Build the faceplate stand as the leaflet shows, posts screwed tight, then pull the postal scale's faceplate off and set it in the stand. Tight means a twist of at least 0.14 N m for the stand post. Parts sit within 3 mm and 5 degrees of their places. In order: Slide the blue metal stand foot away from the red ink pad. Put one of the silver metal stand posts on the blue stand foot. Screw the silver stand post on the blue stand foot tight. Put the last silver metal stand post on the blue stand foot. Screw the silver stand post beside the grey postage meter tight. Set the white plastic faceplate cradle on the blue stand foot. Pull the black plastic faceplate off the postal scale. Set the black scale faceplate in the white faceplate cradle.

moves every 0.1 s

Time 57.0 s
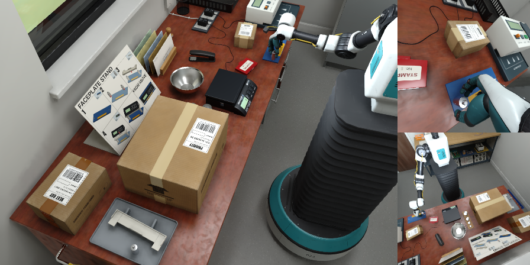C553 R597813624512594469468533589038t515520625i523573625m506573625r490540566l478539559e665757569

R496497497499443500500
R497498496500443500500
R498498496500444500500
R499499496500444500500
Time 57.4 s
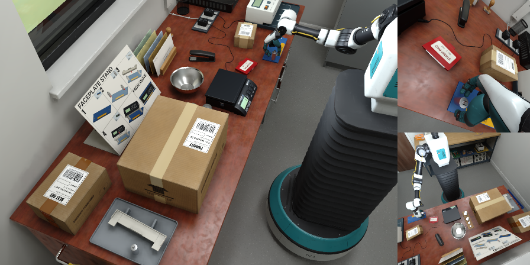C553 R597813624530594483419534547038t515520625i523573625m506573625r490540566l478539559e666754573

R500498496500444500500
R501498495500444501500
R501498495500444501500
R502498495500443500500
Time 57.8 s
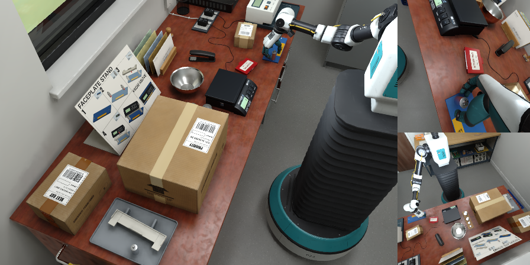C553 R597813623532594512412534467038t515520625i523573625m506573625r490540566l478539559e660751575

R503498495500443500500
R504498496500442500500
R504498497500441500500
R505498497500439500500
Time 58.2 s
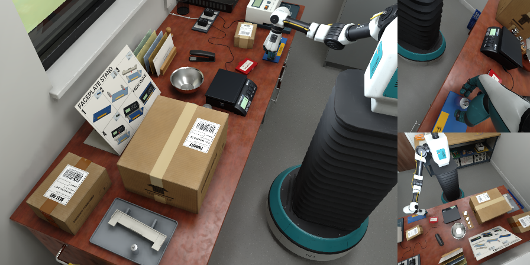C553 R597813623513594531462534414038t515520625i523573625m506573625r490540566l478539559e651748574

R505498498500445500500
R504498498500456500500
R503497499501471500500
R502498499501487499500
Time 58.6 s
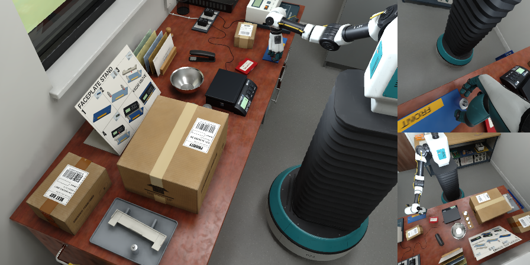C553 R597813623492594533520534408038t515520625i523573625m506573625r490540566l478539559e647748572

hold
hold
Rt500506500i500496500m500496501
hold
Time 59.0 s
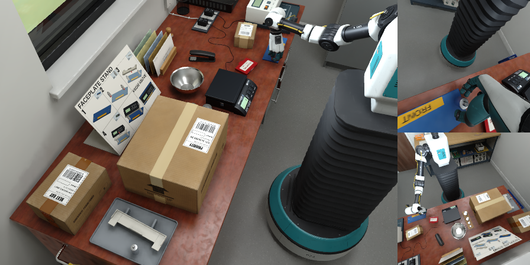C553 R598813623492594533523534409037t515521625i523572625m506573625r490540566l478539559e646748572

Rt500506500i500496500m500496500
Rt500505500i500496500m500494500
Rt500500499i500496500m500494500
Ri500496500m500495500
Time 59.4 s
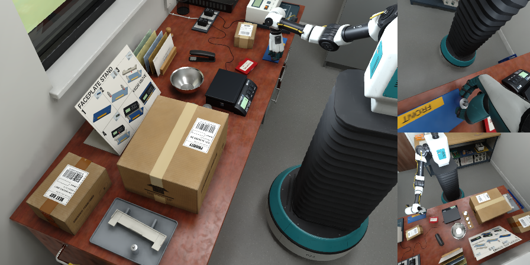C553 R598813623492594533523534409026t515526625i523567625m506566626r490540566l478539559e646748572

Rt500499500i500495500m500494500
Rm500499499
Rt500499500i500495500
Ri500495500
Rt500506499i500498499m500497499
Rt501515497i499495498m500493498r500501498l501500498
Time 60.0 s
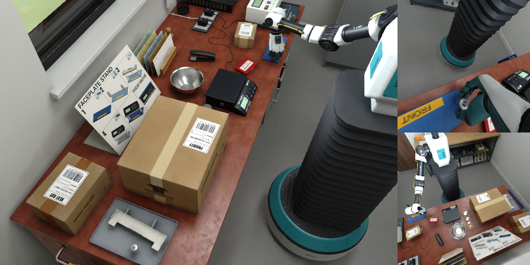C553 R598813623492594533523534409023t515525624i524562626m507563625r490540566l478539559e646748572

Rt502522494i499492496m499490496r500500497
Rt502520495i499491497l501500497
R501498499500502500500m499489496r500500497
R500498499500512501500r500500497l501500498
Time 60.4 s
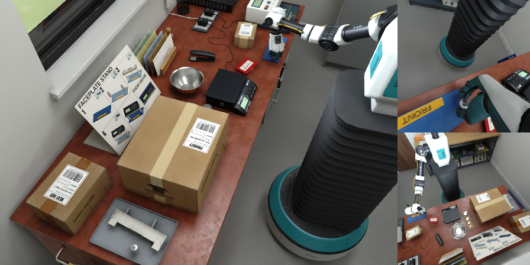C553 R598813623493594533521534408020t515527624i524560625m506564625r490540562l479539556e646748572

R499498498501525501500t502520494l500500498
R497498499501541500500t502522493i498490497m500487495r500500497l500500498
R496499500500554500500t503525492i498489496m500486494l500500498
R496499501500560500500t502523493i498490497r500501497l500501498
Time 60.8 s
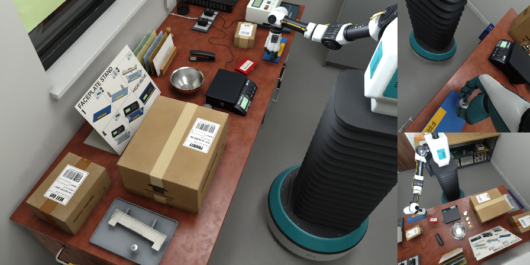C553 R597813623513594531465533413020t515527624i524560625m507564625r490540559l479540554e649748574

R497498502501560500500t503526491i498489496m499485494l500501498
R498498502501558500500m499485493r500501498l500501498
R499499503501557500500r500501498
R499499504501557500500l500501499
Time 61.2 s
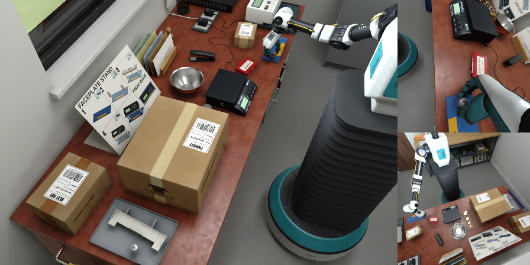C553 R596813623530594515416533456020t515528624i524560625m507564625r490541557l478541552e658750575

R500498504501556499500
R501498504501557499500r500502499
R502499504501557499500
R503499503500557499500
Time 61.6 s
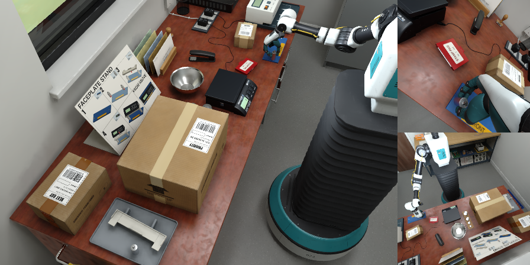C553 R596813624532594489410534528020t516528624i524560625m507564625r490543556l478542551e665753574

R504499503500557499500
R504499503500556499500
R505499502500557499500t502523492i497490497m498485494
R506498501499559499500t502526491i497489496m498484493
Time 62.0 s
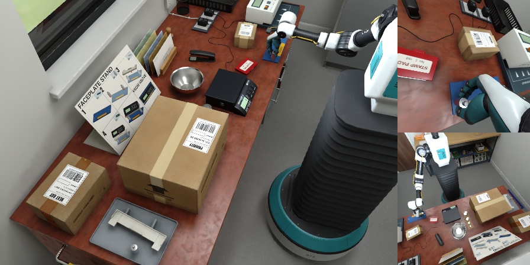C553 R597813624511594468465534588020t516528624i524561625m506563625r490543556l478542551e666756570

R506498500499560499500
R506499499499561499500m500485493
R506499498499562499500
R506499497499563499500
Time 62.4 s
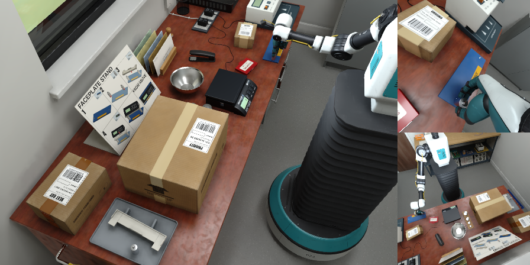C553 R598813624483594470543534584020t516527624i524560625m506563625r490543556l478542551e660758567

R505499496499562500500t500523492i498491497m499487494
R504498495499562500500t501525491i498490497m499486494
R503498495499562500500t501527490i498490496m499486493
R502498494499560500500
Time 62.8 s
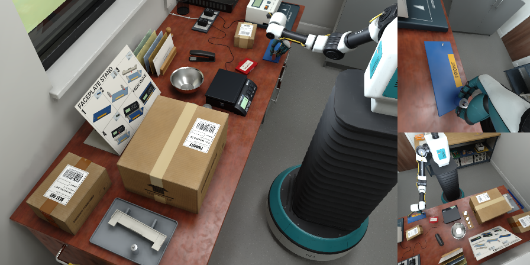C553 R598813624467594493592534521020t515527624i523560625m506563625r490543556l478542551e651755566

R501498495499549501500t500519494i499494498m500489495
R501498495499537501500
R501498497500521501500
R501498498500508501500
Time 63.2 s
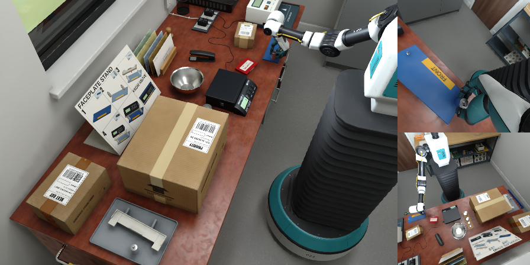C553 R598813624467594508592534479020t515527624i524560625m506563625r490543556l478542551e647753567

Rt501522493i499493498m499488495
Rt502524492i498492497m499487494
Rt502527491i498490497m499485494
R501498498500500500500
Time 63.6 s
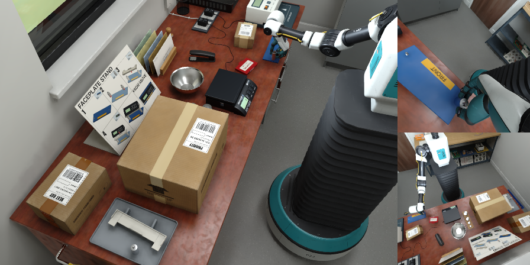C553 R598813624467594508592534479020t515527624i523560625m505563625r490543556l478542551e647752567

hold
Ri499491497m500486493
hold
Rt501517495i499495498m500491496
Rt500503500i499499500m500498500
Rt500498500i499502500m500502500
Rt500496500i500504500m500504500
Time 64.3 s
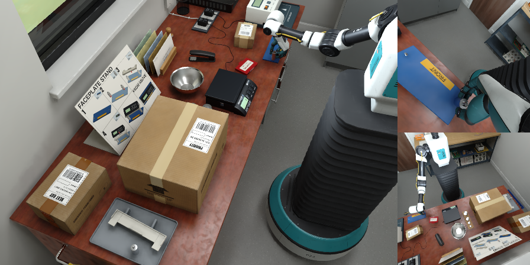C553 R599813623468594508592533478022t515525625i523561625m505562625r490543556l478542551e646752567

Rt500494499i500510500m500510500r500499501l500499501
Rt500493499i500513500m500510500r500499502l500500503
Rt500496500i500509500r500498506l500499503
Rt500500501m501503500r500499504l501499506
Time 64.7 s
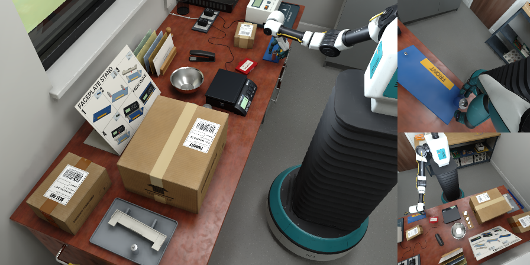C553 R599813623467594507592534479040t515518624i523573625m505573625r490542558l478541553e646752567

R500498500500495501500m501500500r500497504l501498505
R500498501500484501500t500502500r500498503l500500503
R500498501500470501500r500499503l500500502
R500498502501454501500r500500502
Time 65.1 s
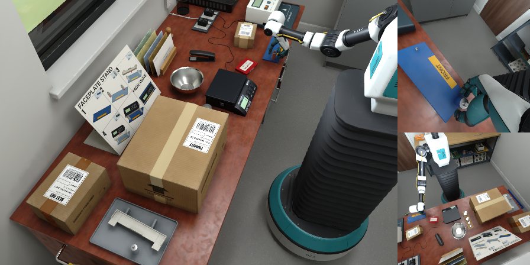C553 R598813624466594503594534492038t515520625i523573625m506573625r490539563l478540558e648753567

R500498503501443500500r500500502
R499498503501439500500r500500502
R498498503500438500500l501499501
R497498502500438500500r500501501
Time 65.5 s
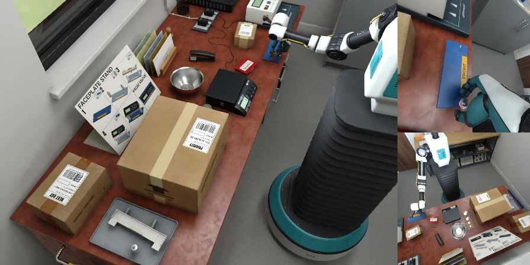C553 R598813624476594475566535567038t515520624i523573625m506573625r490539566l479540559e656757566

R496498501501438500500
R496498499501438500500
R496498498500438500500
R496498498500439501500
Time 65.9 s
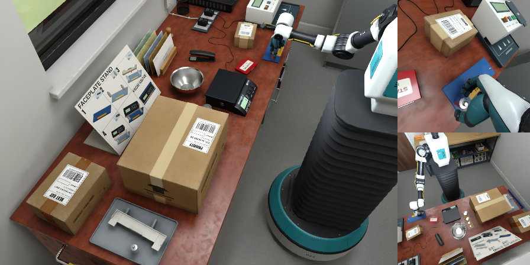C553 R597813624503594465492535593038t515520624i523573625m506573625r491540566l479539560e663757568

R496498498500440501500
R497498497501442501500
R498498496500444500500
R499498495500444500500
